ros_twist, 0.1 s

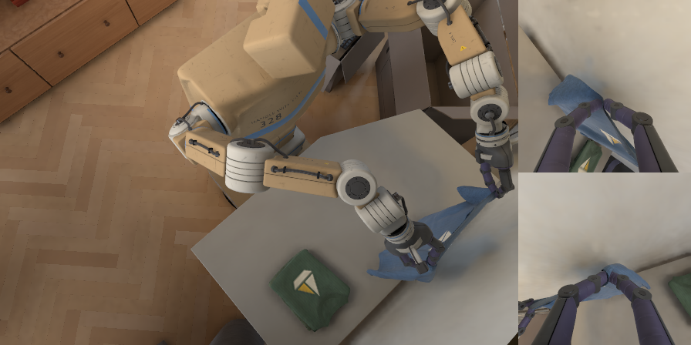R 639 -68 1154, 71 25 -66, -20 -83 -52, 0, tips 0 -2 146, 0 9 148. L 640 179 1139, 72 -10 -68, 60 -41 69, 0, tips 0 5 147, 0 -11 147. Base. Camera 419 -358 1941, -22 17 -96, 65 76 -2

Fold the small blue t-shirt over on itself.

right_twist: {linear: {x: -0.048, y: 0.005, z: -0.016}, angular: {x: 0.00, y: 0.00, z: 0.00}}
right_gripper: {position: 0.000}
right_thumb: {thumb_x: 0.000, thumb_y: 0.000, thumb_z: 0.000}
right_index: {index_x: 0.000, index_y: 0.000, index_z: 0.000}
left_twist: {linear: {x: -0.051, y: -0.001, z: -0.017}, angular: {x: 0.05, y: 0.08, z: 0.00}}
left_gripper: {position: 0.000}
left_thumb: {thumb_x: 0.000, thumb_y: 0.000, thumb_z: 0.000}
left_index: {index_x: 0.000, index_y: 0.000, index_z: 0.000}
cmd_vel: {linear: {x: 0.000, y: 0.000}, angular: {z: 0.00}}
